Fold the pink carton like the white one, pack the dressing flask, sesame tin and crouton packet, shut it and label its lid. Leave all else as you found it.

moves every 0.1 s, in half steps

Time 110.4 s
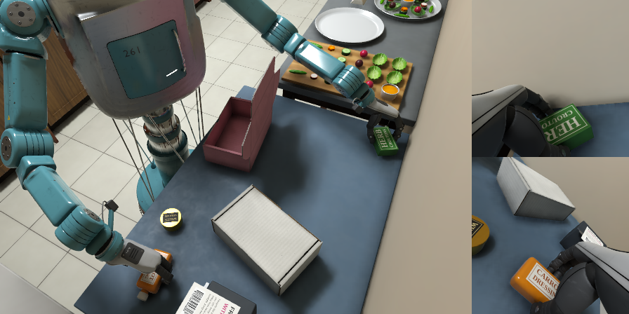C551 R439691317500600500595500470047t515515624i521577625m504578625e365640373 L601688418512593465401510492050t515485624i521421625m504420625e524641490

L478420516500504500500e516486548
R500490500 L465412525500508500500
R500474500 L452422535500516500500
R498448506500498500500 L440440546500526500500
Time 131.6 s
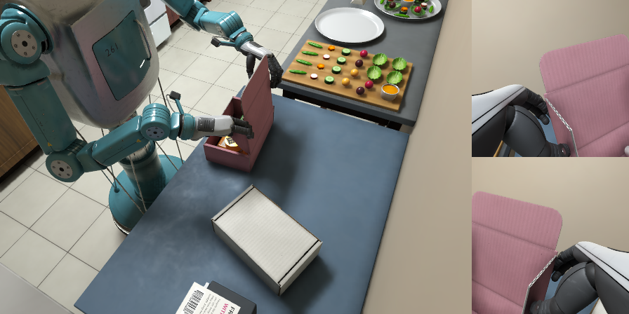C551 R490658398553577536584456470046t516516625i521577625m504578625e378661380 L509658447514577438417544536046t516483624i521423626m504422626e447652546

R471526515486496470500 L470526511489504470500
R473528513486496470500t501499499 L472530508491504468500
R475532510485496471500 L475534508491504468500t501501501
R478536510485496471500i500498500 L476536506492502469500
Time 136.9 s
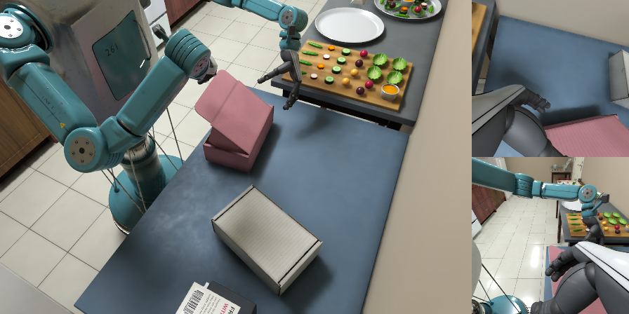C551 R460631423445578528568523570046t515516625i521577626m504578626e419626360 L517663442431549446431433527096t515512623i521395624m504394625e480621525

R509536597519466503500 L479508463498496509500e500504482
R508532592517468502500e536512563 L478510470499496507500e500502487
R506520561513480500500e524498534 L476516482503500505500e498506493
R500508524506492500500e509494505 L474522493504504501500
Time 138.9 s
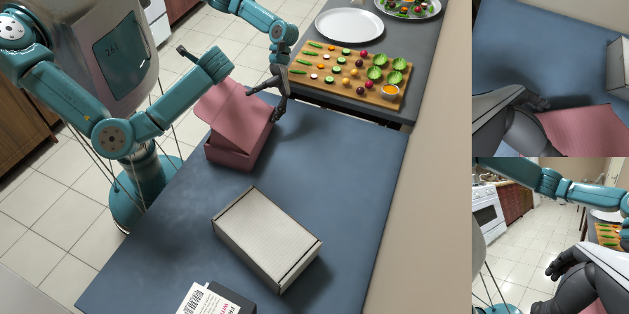C551 R462650442444580522551512585046t515516625i521577626m505577625e423632372 L508669436428546448435429526096t515512623i521395624m505392625e479624523

R494540500493502486500m498500500
R498538499492502485500 Lm499503501
R504538495493502483500
R510538495492502482500 Lm498506501
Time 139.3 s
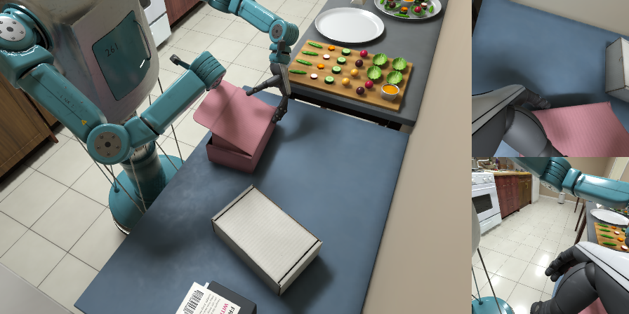C551 R462658443453586519551509585045t515516625i521577626m506576625e419635371 L509669436429547448434429526096t515512623i521395624m507387624e479624523

R514538493490504481500m497502500 Lm497509502
R519536490490504481500 Lm496511502
R525534487490504481500 Lm495514503
R530534484492506482500m496503500 Lm495517504
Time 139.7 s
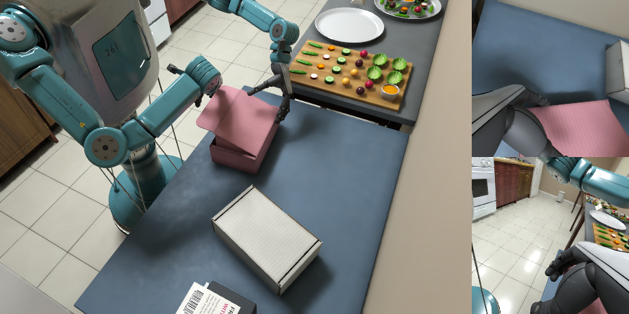C551 R464665442466593513551507586045t515516625i521577626m507575625e417637370 L510668436430548447433431527096t515512623i522391623m508382622e479624523

R535532480492508482500m495504500 L487508502505502507500i499504501m495521504
R538528480490508484500m494504500 Li499505502m494523504
R533522486493506486500 Lm495521503
R530518489495504488500 Li500497499m497515502
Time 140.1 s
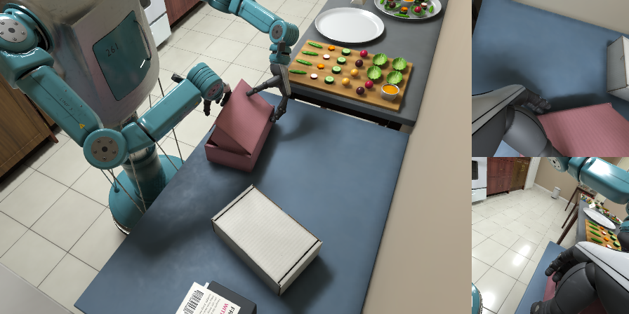C551 R471671439476597510554505584046t515516625i521577626m502578625e416638370 L509669436429547448434429526096t515512623i521396625m502398626e479624523

R521512491m498502500
R511504496497502497500 Lm499508501
R504500498498502499500m499501500 Lm500506501
Rm499500500 Lm500505501
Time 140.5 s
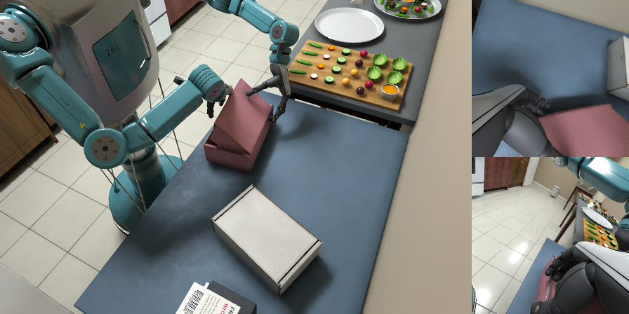C551 R473672438479597508554504584047t515516625i521577626m501579625e416638370 L508669436428547448435429526096t515512623i521394624m501399626e479624523

Lm501504500
Rm500499500 Lm501503500
R501500498498500499500 L496500499498500499500m501502500
R498502499495498488500m501499500 L492502503499500489500m502502500
R496504499491496477500 L485504508498502477500m502501500
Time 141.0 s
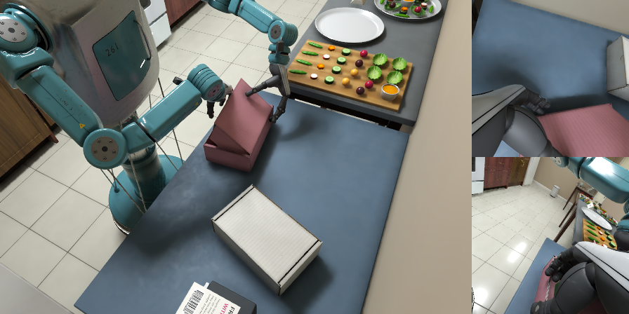C551 R473672438483598507554504584046t515516625i521577626m502578625e416638369 L508670436430549448432431526096t516513623i521394624m503398626e479625525

R494504500488498468500m501500500 L483506507498504472500m502500500
R493504502487500465500m501500500 L483508504498506472500m501499500
R492504503487502465500m501500500 L485512503499508470500t497500500m501497500
R489506504487500465500 L485512503501508469500m500496500
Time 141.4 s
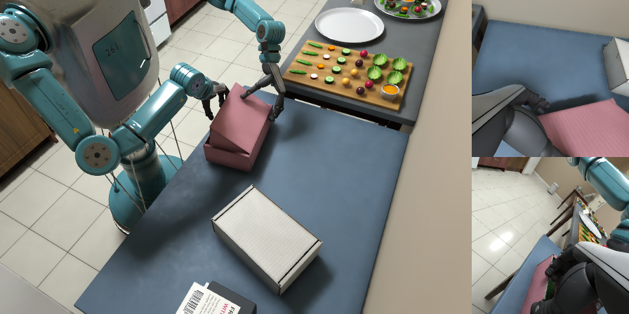C551 R472673438507600497553498585046t515516625i521577626m504577625e410641366 L505671437439562450421446529096t518512623i521394624m504398626e477626532

R486504507486500464500m500501500 L486512501502506470500t496500500m500496499
R480500501489502464500 L486512501504506471500
R463488479504506471500 L489512498508508470500t495500500
R447480449518510482500 L491512498512510471500
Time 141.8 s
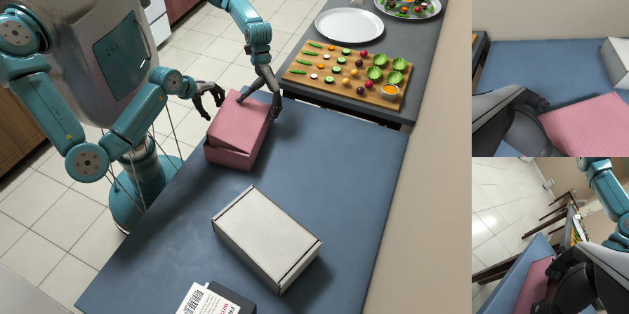C551 R469673437531595492553490584046t515516625i521577626m504578625e401644363 L504674438451575455413463532096t517513623i521394624m504394625e477626535

R461480419526516485500 L493510496515508473500
R488486400526522485500 L494508498514506475500t496499500
R507490390525526487500 L494510498511506475500
R514490385525526490500 L494510498510504477500e502498494
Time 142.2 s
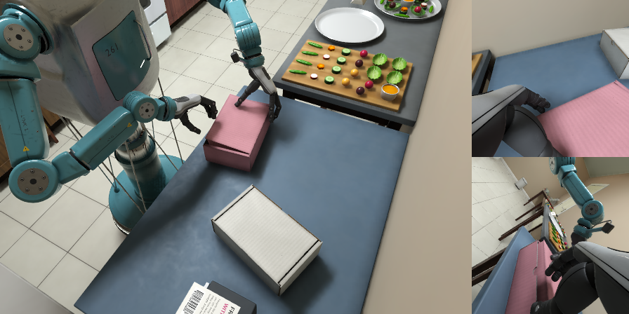C551 R465669418540591504563469571046t515516625i521577626m504578625e379639349 L503676437464586465409476534096t515513623i521394624m504394625e477626533

R515490384525526490500 L494510500510504479500
R518488384525528487500 L496508499507502482500
R517490385525528487500 L496508499505502485500
R514490385525528487500 L494508500503502487500
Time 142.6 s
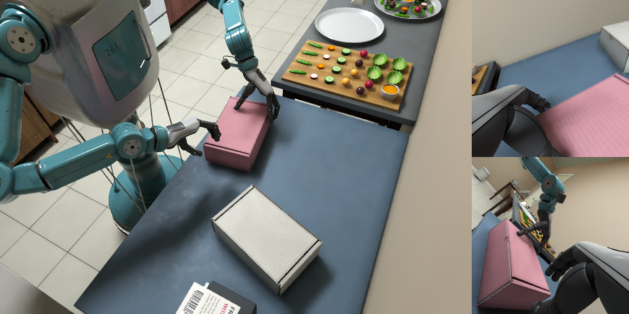C551 R468666394549586512572452551046t515516625i521577626m504578625e365629341 L502677437475592470407486534096t515512623i521394624m504394625e477626532

R511492386522528487500 L496508502502502491500
R507494387520528486500 L499502502
R502496391517530486500 L502484510502500501500
R495500393513530485500 L506466518
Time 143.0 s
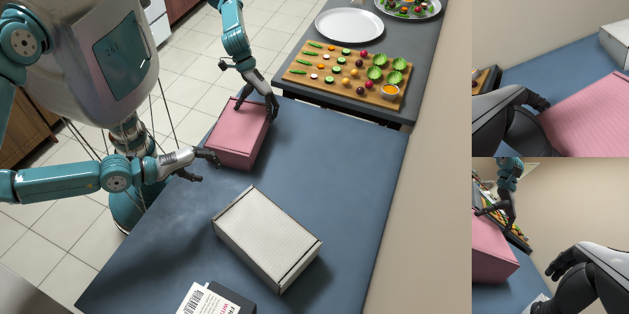C551 R470665370560579513574439527046t515516625i521577626m504578625e356623339 L502676438477593472407488534096t513512623i521394624m504394625e477626533

R487502396510532485500 L506456529501502498500t501500500
R481506396507534485500 L503460539504504495500
R474510398503536484500 L504466556505506491500t502501500
R467514400499536483500 L505472571505506485500
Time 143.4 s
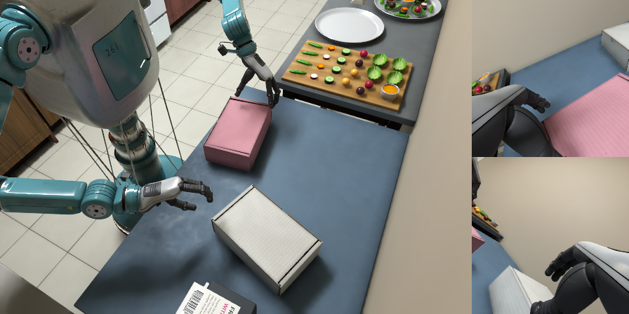C551 R467665347571571502571429506046t515516625i521577626m504578625e347629344 L503668446480595474407490536096t514512623i521394624m504394625e477621541

R463516402499538483500 L503476579504508483500e483470575
R461516401497538485500 L501480575504508483500t501500500e478468571
R461516401497538485500 L502486549503506490500
R463516402497538485500 L501494520501502496500
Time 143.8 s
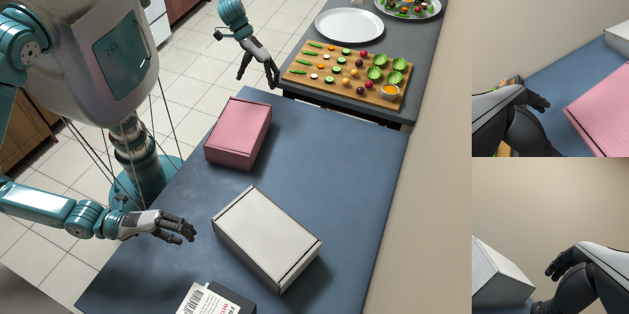C551 R459667325576562482561421489046t515516625i521577626m504578625e341638354 L504664461490597478409500541096t515512623i521394624m504394625e473615554

R463518402497538485500
R466516408497536485500
R477510432498526490500 L500500500
R489506464500516494500
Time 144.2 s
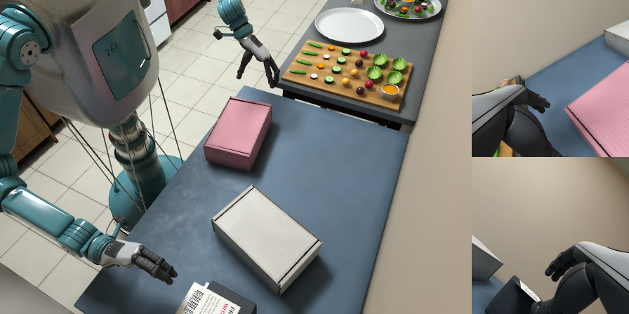C551 R452670306576554463549416477046t515516625i521577626m504578625e343645361 L504664461490597478409500541096t516512623i521394624m504394625e473615555

R496502486
hold
hold
hold
hold
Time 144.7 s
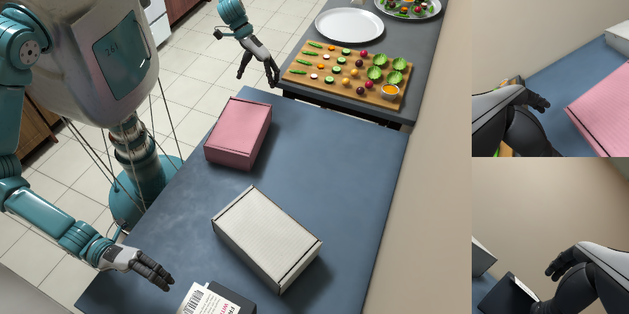C551 R451671304575553461547415475046t515516625i521577626m504578625e344647362 L504664461490597478409500541096t516512623i521394624m504394625e473615555

R514516493t500503500i500497500m500498500 Lt500492501i500503501m500504500
R525530487t500506500i500495500m500495500 Lt500487501i500508501m500509500
R530530484i500494500 Lt500484501i500511501m500513500
R529522485t500505500i501494500m500495500 Lt499486500i500513500m500513500
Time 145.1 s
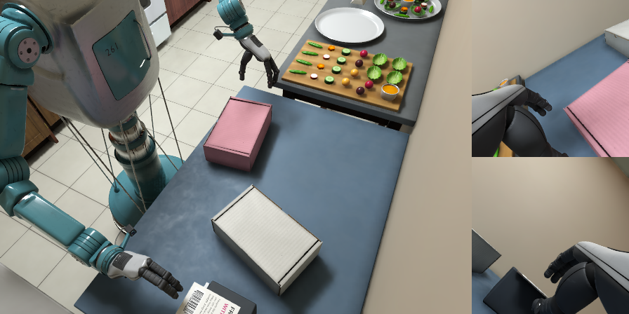C551 R456676302575553461547415475036t515521625i521572626m504573625e350647360 L504664461490597478409500541079t516499624i521404626m505404625e473615555

R529512485t500505500i501494500m500495500 Lt499487500i500511500m500513500
R527504487t500505500i500494500m500495500 Lt500487500i500512500m500512500
R526500485t500505500i500494500m500495500 Lt500486500i500512500m500512500
R525500487t500506500i500494500m500495500 Lt500488500i500512500m500512500
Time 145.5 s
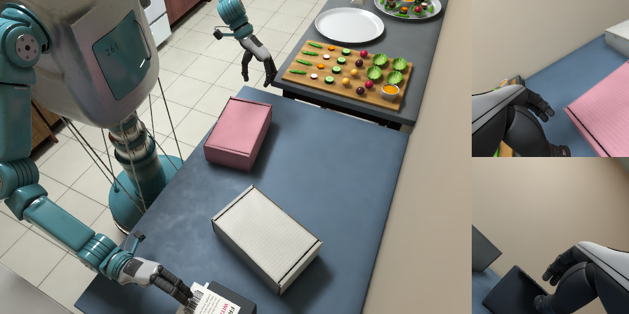C551 R462677299575553461547415475025t515526625i521565626m504567625e357647358 L504664461490597478409500541049t515483624i521419625m505419625e473615555

R518500489t500506500i500494500m500495500 Li500512500m500512500
R510500495t500506500i500494500m500495500 Lt500499500i500505500m499505500
R504500498t500506500i500494500m500495500 Lt500499500i500505500m499505500
Rt500506499i500494499m500495500 Lm499500500
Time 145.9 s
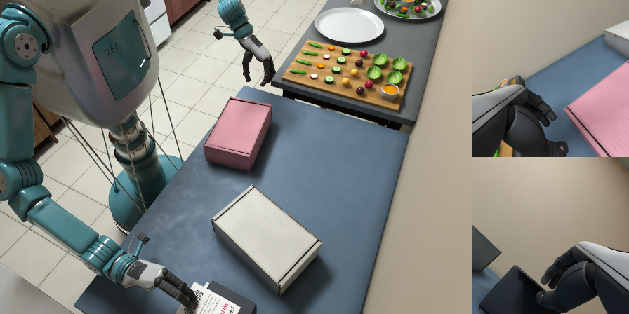C551 R464677298575553461547415475011t515533625i521557626m504561625e360647357 L504664461490597478409500541036t515479624i521427626m504428625e473615555

Rt500506499i500494499m500495500 Lt501494499i500505499m500502500
Rt500505500i500494500m500495500 Lt500501500i500501500m501500500
Rt500504500m500495500 Lt500496500i500503500m501502500
R500500500t500504500i500501500m500495500 Lt500501500i500499500m500501500
